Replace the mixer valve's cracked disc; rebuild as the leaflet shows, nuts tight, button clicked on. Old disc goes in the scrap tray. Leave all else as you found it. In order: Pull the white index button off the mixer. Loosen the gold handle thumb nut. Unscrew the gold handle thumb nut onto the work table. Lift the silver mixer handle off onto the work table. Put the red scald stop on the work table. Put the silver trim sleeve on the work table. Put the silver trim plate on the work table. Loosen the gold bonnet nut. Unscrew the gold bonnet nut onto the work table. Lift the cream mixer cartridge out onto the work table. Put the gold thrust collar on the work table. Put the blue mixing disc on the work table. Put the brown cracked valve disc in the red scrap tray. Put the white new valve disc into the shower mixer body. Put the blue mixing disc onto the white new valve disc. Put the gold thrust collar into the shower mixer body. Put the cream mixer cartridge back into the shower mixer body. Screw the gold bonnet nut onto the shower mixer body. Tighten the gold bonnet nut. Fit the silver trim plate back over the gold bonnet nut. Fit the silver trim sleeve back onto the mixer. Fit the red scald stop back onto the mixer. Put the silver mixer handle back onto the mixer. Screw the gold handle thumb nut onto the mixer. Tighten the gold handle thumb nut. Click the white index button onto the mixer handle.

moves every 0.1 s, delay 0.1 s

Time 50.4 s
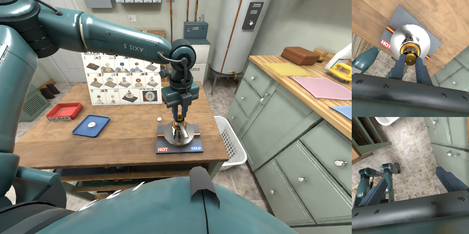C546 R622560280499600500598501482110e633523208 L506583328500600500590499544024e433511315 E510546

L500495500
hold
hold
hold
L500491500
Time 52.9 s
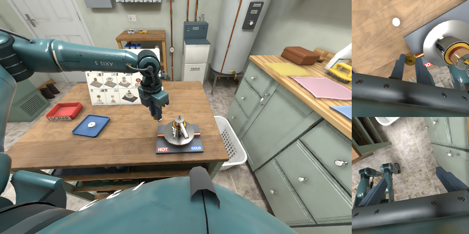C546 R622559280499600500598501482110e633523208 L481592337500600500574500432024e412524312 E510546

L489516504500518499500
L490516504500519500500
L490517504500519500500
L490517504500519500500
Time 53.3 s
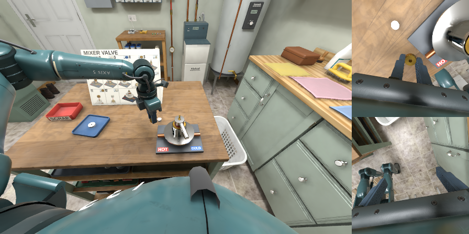C546 R622559280499600500598501482110e633523208 L477599339500600500552500414024e409528311 E510546

L490517504500518500500
L491517503500518500500
L492517502500519500500e497506499
L494516502500519500500e499505500
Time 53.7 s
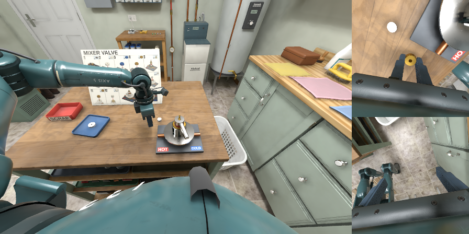C546 R622559280499600500598501482110e633523208 L472607341500600500526500403024e407532310 E510546

L496515502500519500500e499505500
L497513501500519500500e499506500
L499510501500517499500e501505501
L499509500500510500500
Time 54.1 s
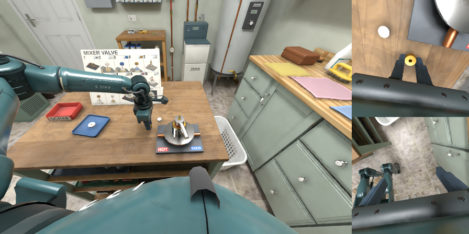C546 R622559280499600500598501482110e633523208 L470613342500600500497500400024e406535310 E510546

L500508500500504500500
L500508500
L500507500
L500505500
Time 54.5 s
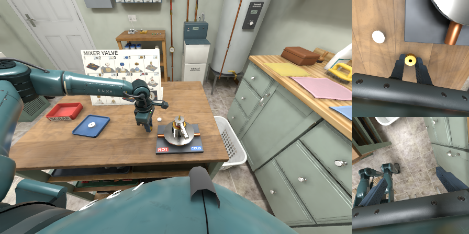C546 R622560280499600500598501482110e633523208 L470617342500600500487500401024e407537311 E510546

hold
hold
L500501500
L500500500500500500519
hold
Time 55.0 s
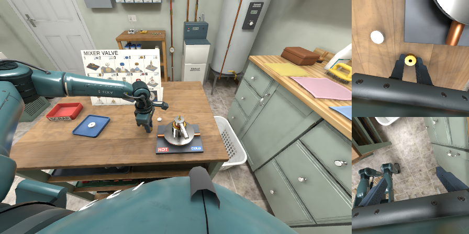C546 R622560280499600500598501482110e633523208 L470618342500600500487500401024e407537311 E510546

hold
hold
hold
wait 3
L500493500
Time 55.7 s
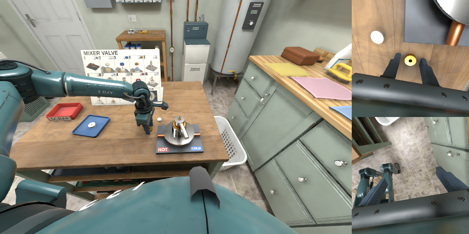C546 R622560280499600500598501482110e633523208 L470618342500600500487500401043e407537311 E510546

L501486500500501500512
L503480499500507500500
L506476497500514500500
L511473496500517500500
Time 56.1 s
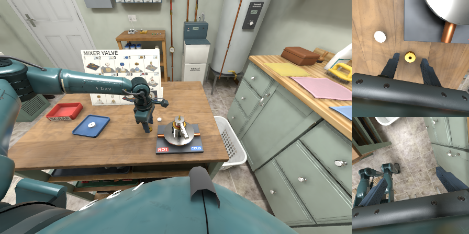C546 R622560280499600500598501482110e633523208 L471613342500600500483500401053e406535310 E510546

L514472495499517500500
L517472494499517500500
L518473493500517500500
L519474493500517500500e511485503
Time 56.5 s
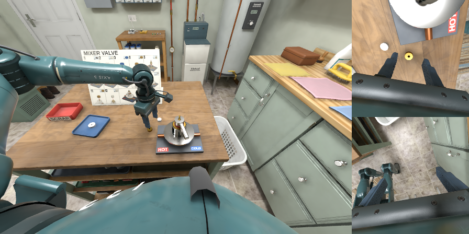C546 R622560280499600500598501482110e633523208 L476601339500600500458500409055e409530311 E510546

L519475493500517500500
L520476493500517500500
L522477492500517500500
L523478491499517500500
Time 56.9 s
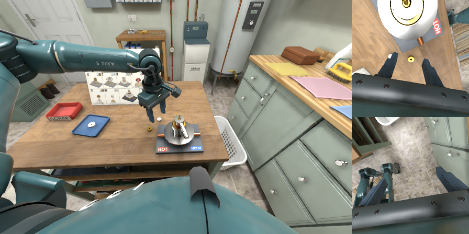C546 R622559280499600500598501482110e633523208 L485589336500600500436500423055e414524313 E510546

L523479491499517500500
L524480491500517500500
L525483491500517500500
L525487491500516499500
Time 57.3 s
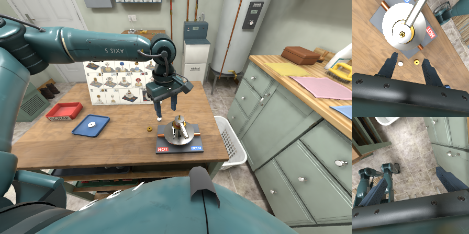C546 R622559280499600500598501482110e633523208 L495580332500600500418500442055e422520315 E510546

L522491492500517499500
L517495494500517500500
L512498495500516500500e512497502
L506500497500510500500
